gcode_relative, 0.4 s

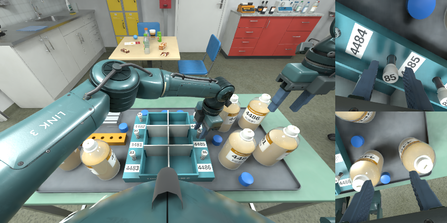R 384 -334 276, 0 0 -100, 0 -100 0, 54. L 434 -133 89, -4 15 -99, -96 -27 0, 38. Base. Head 0 45. Camera 111 0 530, 71 0 -71, 0 -100 0

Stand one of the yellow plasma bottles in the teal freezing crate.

T1 G91 G1 X-0.6 Y1.6 Z1.0
T2 G91 G1 X-0.3 Y1.2 Z21.2
